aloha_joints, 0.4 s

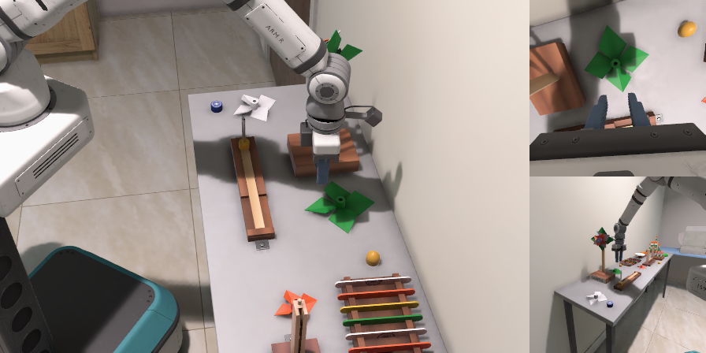R joints 71 51 86 0 43 -10, 264 -579 105, 1 0 -100, -87 -48 0, 32. Torso joints 540. Base. Camera -632 -935 1037, 63 34 -70, 48 -88 0
[1.234, 0.888, 1.506, 0.008, 0.745, -0.176, 0.29, 0.540, 0.000, 0.000, 0.000]

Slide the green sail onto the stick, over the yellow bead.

[1.223, 1.026, 1.310, 0.005, 0.797, -0.163, 0.29, 0.540, 0.000, 0.000, 0.000]
